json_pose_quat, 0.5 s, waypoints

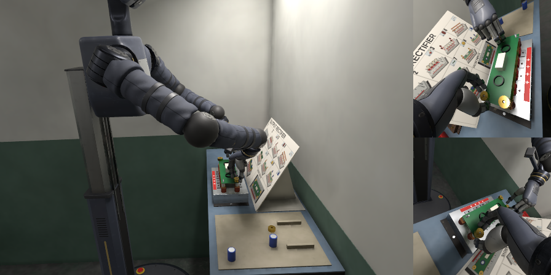R 453 -33 959, 0 0 -100, -48 88 0, 30, tips 15 24 124, 23 69 126, 6 69 125, -10 40 66, -22 39 59. L 444 183 962, 0 0 -100, -68 73 0, 30, tips 15 -24 124, 24 -69 125, 6 -69 125, -10 -40 66, -22 -39 59. Base. Camera 369 -1039 1475, -3 95 -32, 100 2 -4
{"right": {"position": [0.453, -0.033, 0.959], "rotation": [0.002, -0.250, 0.968, 0.001], "gripper": 0.030, "thumb": [0.015, 0.024, 0.124], "index": [0.023, 0.069, 0.126], "middle": [0.006, 0.069, 0.125], "ring": [-0.010, 0.040, 0.066], "little": [-0.022, 0.039, 0.059]}, "left": {"position": [0.444, 0.183, 0.962], "rotation": [0.001, -0.366, 0.930, -0.001], "gripper": 0.030, "thumb": [0.015, -0.024, 0.124], "index": [0.024, -0.069, 0.125], "middle": [0.006, -0.069, 0.125], "ring": [-0.010, -0.040, 0.066], "little": [-0.022, -0.039, 0.059]}, "base": [0.000, 0.000, 0.000]}

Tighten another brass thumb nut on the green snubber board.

{"right": {"position": [0.454, -0.032, 0.959], "rotation": [0.000, -0.678, 0.735, 0.001], "thumb": [0.016, 0.024, 0.124], "index": [0.024, 0.069, 0.125], "middle": [0.006, 0.070, 0.126]}, "left": {"position": [0.445, 0.183, 0.961], "rotation": [0.002, -0.748, 0.664, 0.002], "middle": [0.006, -0.070, 0.126], "little": [-0.021, -0.039, 0.059]}}
